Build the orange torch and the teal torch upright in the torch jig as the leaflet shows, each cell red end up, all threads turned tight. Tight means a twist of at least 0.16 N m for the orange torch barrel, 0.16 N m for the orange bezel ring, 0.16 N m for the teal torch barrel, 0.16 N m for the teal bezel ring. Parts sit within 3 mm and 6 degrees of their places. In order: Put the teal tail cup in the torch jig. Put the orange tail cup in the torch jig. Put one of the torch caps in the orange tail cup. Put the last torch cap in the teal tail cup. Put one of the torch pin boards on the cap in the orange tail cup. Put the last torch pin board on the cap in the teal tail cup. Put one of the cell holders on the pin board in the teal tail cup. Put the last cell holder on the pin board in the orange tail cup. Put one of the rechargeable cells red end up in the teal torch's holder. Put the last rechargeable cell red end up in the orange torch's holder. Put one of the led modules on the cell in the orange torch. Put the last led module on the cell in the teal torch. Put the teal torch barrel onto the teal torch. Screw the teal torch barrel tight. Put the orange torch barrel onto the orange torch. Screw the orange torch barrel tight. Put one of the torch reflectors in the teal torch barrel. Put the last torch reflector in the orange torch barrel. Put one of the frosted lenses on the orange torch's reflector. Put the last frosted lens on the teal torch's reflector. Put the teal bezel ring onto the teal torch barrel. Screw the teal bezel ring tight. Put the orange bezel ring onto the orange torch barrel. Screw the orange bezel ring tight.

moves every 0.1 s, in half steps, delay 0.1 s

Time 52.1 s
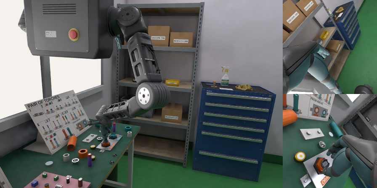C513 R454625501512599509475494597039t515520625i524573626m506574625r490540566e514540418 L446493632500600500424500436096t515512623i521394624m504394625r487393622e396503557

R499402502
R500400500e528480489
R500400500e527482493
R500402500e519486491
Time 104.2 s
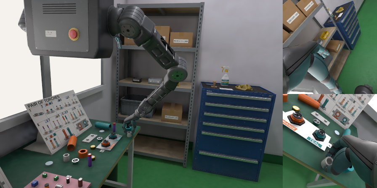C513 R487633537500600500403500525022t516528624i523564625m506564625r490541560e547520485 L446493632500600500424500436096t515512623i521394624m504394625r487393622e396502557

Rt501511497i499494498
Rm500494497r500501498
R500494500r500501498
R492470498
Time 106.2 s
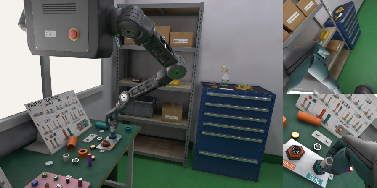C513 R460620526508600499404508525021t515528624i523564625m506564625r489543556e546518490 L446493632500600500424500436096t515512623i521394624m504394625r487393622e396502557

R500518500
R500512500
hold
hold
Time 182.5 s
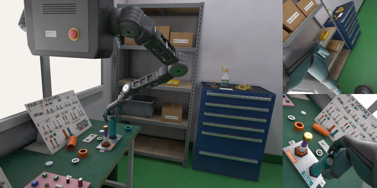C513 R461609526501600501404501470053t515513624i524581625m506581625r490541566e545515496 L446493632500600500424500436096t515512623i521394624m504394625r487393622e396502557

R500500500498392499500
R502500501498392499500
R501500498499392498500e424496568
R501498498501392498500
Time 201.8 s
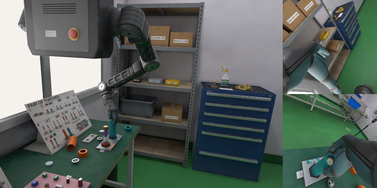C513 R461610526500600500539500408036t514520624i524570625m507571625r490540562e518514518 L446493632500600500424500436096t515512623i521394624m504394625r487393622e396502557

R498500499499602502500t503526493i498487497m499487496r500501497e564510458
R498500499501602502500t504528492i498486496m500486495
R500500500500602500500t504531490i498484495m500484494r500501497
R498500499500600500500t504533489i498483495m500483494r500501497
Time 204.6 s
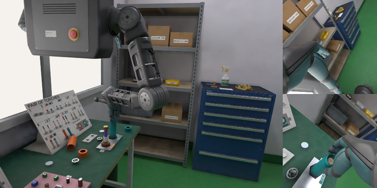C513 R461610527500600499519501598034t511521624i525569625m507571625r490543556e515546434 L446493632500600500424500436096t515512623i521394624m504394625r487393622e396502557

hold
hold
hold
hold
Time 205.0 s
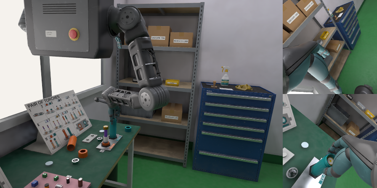C513 R461610527500600499515501599034t513520624i525569625m507571625r490543556e516546435 L446493632500600500424500436096t515512623i521394624m504394625r487393622e396502557

Rt506521495i498490497m499489496
Rt501504500i500498500m500498500
Rt500498500i500502500m500502500
Rt500497500i500504500m500504500
Rt501494500i500508500m500508500r500499502
Rt502490500i499513500m500511500r500499505
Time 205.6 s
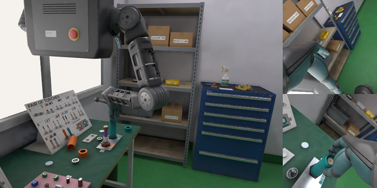C513 R461610527500600499516501599041t513517624i525572625m506574625r490543556e516546435 L446493632500600500424500436096t515512623i521394624m504394625r487393622e396502557

Rt502493500i499510500m500508500r500499505
Rt501497500i499505500r500499506
Rr500499505
Rt500501500r500499504
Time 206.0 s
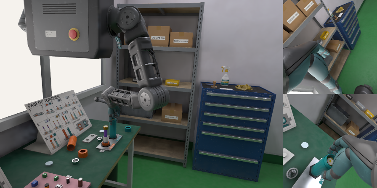C513 R461610527500600499516501599058t515509624i524583625m506583625r490541561e516546435 L446493632500600500424500436096t515512623i521394624m504394625r487393622e396502557

hold
Rr500500501
Rr500500501
hold
R496492499500496500500
R487472494501486502500
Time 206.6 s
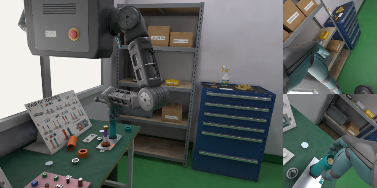C513 R461610527500600499516501599058t515510624i524583625m506583625r490540566e516546435 L446493632500600500424500436096t515512623i521394624m504394625r487393622e396502557

R475464486503470505500
R456480479502450509500
R439500472503432511500
R432510470502426513500
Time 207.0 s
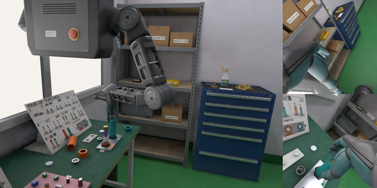C513 R452605523495600500483499598058t515510624i524583625m506583625r490540566e525543437 L446493632500600500424500436096t515512623i521394624m504394625r487393622e396502557

R432512468502424513500e558482565
R432512470504424516500e551482583
R432512470504424516500
R430512469502424515500
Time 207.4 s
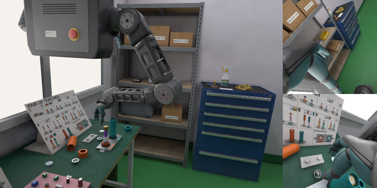C513 R439607517487599498440494580058t515510624i524583625m506583625r490540566e533540448 L446493632500600500424500435096t515512623i521394624m504394625r487393622e396502557

R430512469502424515500
R431510472502424515500
R435510473502428513500
R440510476503436511500
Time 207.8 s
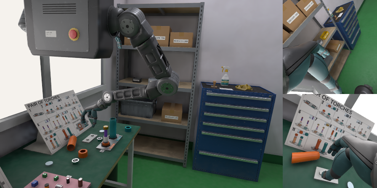C513 R423610510480597490407484532058t515510624i524583625m506583625r490540566e535534480 L446493632500600500424500436096t515512623i521394624m504394625r487393622e396502557

R448510479501442511500
R454516480502446509500e440474599
R453524484502446509500e431506551
R450530477500448508500
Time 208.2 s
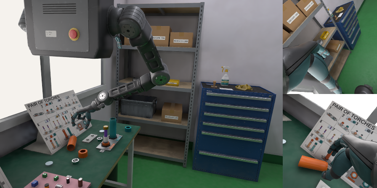C513 R414612506478596485402478498058t515510624i524583625m506583625r490540566e527529499 L446493632500600500424500435096t515512623i521394624m504394625r487393622e396502557

R465538486500466506500
R487544496501486504500
R501534498
R501514498
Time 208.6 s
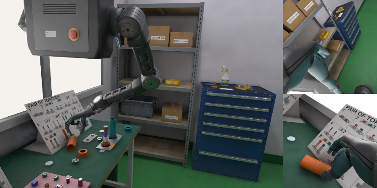C513 R409621503478595480406474479058t515510624i524583625m506583625r490540566e515536498 L446493632500600500424500436096t515512623i521394624m504394625r487393622e396502557

hold
hold
R497520497
R492540493
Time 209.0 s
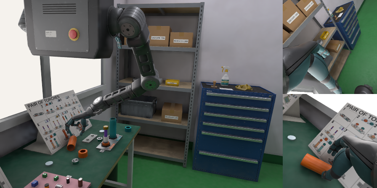C513 R408621503478596480406474479058t515510624i524583625m506583625r490540566e514536498 L446493632500600500424500436096t515512623i521394624m504394625r487393622e396502557

R488546490
R490540491
R493536494e476512491
R493532494
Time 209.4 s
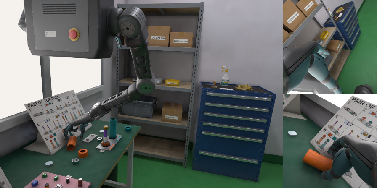C513 R406631501478595480406474479058t515510624i524583625m506583625r490540566e508541494 L446493632500600500424500436096t515512623i521394624m504394625r487393622e396502557

R495518496
hold
hold
hold
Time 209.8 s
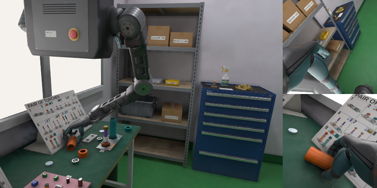C513 R406633501478596480406474479058t515510624i524583625m506583625r490540566e506542493 L446493632500600500424500436096t515512623i521394624m504394625r487393622e396502557

Rt500505500i500495500m500495500
hold
Rt500505500i500495500m500495500
Rt500504500i500495500m500495500
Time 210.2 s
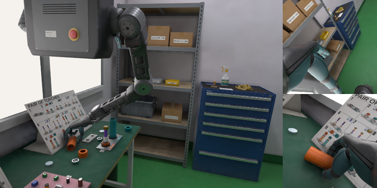C513 R406633501478596480406474479048t515515624i524578625m506578626r490540566e506542493 L446493632500600500424500436096t515512623i521394624m504394625r487393622e396502557

Rt500504500i500495500m500495500
Rt500504500i500495500m500495500
Rt500504500i500495500m500495500
R500502500t500504500i500495500m500499500
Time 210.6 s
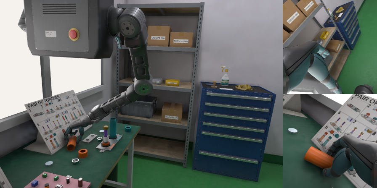C513 R405633501478595480406474479039t515518625i524572626m506573626r490540566e506542493 L446493632500600500424500436096t515512623i521394624m504394625r487393622e396502557

Rt501505499i499498499m500497499
Rt501515497i499494498m500493497r500500497
Rt502524494i498489497m499488496
Rt502525494i499488498m499488496r500500497
R500500500t502525493i499487497m499487496r500500497
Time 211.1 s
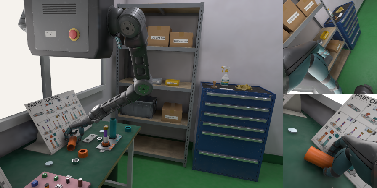C513 R406633501478596480406474479036t515521624i524572625m506572625r490541562e506542493 L446493632500600500424500436096t515512623i521394624m504394625r487393622e396502557

hold
Rr500500497
Rr500501497
hold
Rm500487496r500501497
hold
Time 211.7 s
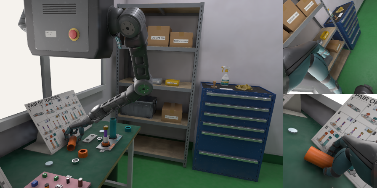C513 R406633501478596480406474479036t515521624i524571625m506572625r490542557e506542493 L446493632500600500424500436096t515512623i521394624m504394625r487393622e396502557

hold
R500494500r500501499
R500466500
R502436501502502499500
R508428500511504497500
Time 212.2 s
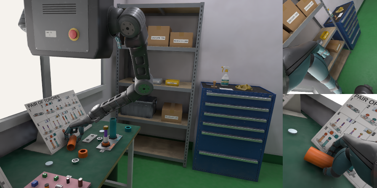C513 R405631501478596480406474479036t515521624i524571625m506572625r490543556e507541494 L446493632500600500424500436096t515512623i521394624m504394625r487393622e396502557

R513436498518506497500
R514440494521508498500
R515450492523508500500
R515468492525510499500
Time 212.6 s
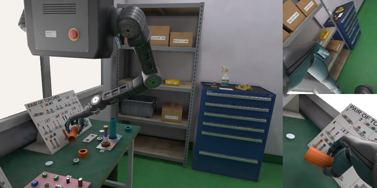C513 R408617501480598492404478480036t515521624i524571625m506572625r490543556e518532502 L446493632500600500424500436096t515512623i521394624m504394625r487393622e396502557

R517482490528512498500e542538406
R519486493530512498500e536544383
R528486496538512498500e535538371
R537482496551512502500e538526355
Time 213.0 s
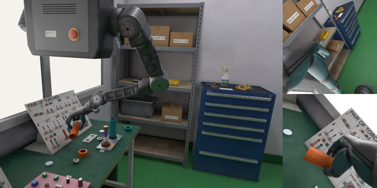C513 R411612500480597512403482484036t515521624i524571625m506572625r490543556e527537486 L446493632500600500424500436096t515512623i521394624m504394625r487393622e396502557

R544480492560512507500
R546480491563510512500
R546480492565504515500
R548478493563496518500
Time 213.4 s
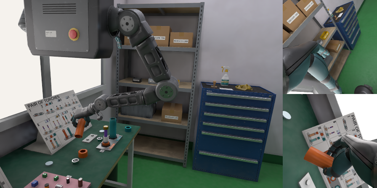C513 R419607501478584550402483486036t515521624i524571625m506572625r490543556e534540456 L446493632500600500424500436096t515512623i521394624m504394625r487393622e396502557

R550480492560488522500
R552482494560482524500
R553482497557474525500
R552480499552466523500
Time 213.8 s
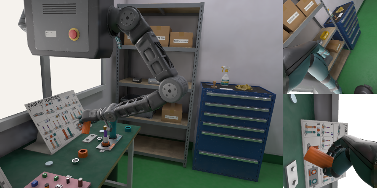C513 R430601500461547579408477468036t515520624i524571625m507572625r490543556e536534431 L446493632500600500424500436096t515512623i521394624m504394625r487393622e396502557

R555480503546458522500
R554478507540452520500
R550476508535448516500
R550476508528444510500
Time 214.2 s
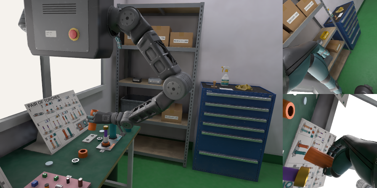C513 R439596500436518574424479439036t515520624i524571625m507572625r490543556e541532437 L446493632500600500424500435096t515512623i521394624m504394625r487393622e396502557

R549476510524440503500
R547474511520438497500
R545472511515436492500
R540474512510436486500
